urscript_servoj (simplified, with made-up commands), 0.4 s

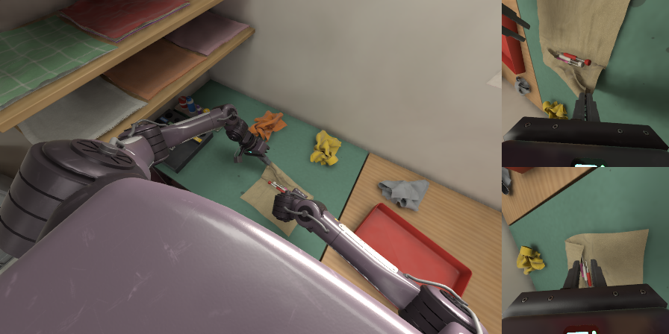R joints 36 10 -85 82 -26 -75 28, 424 54 80, 49 -8 -87, -86 13 -49, 20. L joints 30 41 -42 60 -58 2 84, 523 244 78, 20 -56 -81, 0 82 -57, 2. Torso joints 915. Base. Head 35 59. Camera 111 41 809, 42 29 -86, 57 -82 0
right: servoj([0.6228, 0.1822, -1.4888, 1.4253, -0.4539, -1.3039, 0.4833])
right: rq_move(209)
left: servoj([0.5157, 0.7229, -0.7391, 1.0559, -1.0117, 0.0291, 1.4666])
left: rq_move(251)
set_torso([0.915])
set_base([0.000, 0.000, 0.0000])
set_head([0.6076, 1.0366])

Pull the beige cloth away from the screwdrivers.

right: servoj([0.6280, 0.1994, -1.5050, 1.4447, -0.4444, -1.3077, 0.4900])
left: servoj([0.5102, 0.7254, -0.7358, 1.0615, -1.0090, 0.0308, 1.4682])
left: rq_move(246)
